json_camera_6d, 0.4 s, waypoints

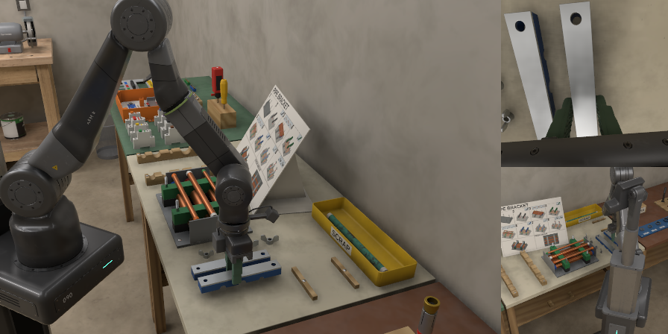R -38 242 1046, -2 89 45, 36 42 -83, 30. Base. Camera 724, 2 -89 -45
{"arm": {"position": [-0.038, 0.242, 1.046], "rotation": [0.931, -0.147, 0.334, 0.365, 0.424, -0.829], "gripper": 0.030}, "base": [0.000, 0.000, 0.000]}

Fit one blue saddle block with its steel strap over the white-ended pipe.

{"arm": {"position": [-0.040, 0.167, 1.019], "rotation": [0.931, -0.149, 0.333, 0.365, 0.425, -0.829], "gripper": 0.000}, "base": [0.000, 0.000, 0.000]}
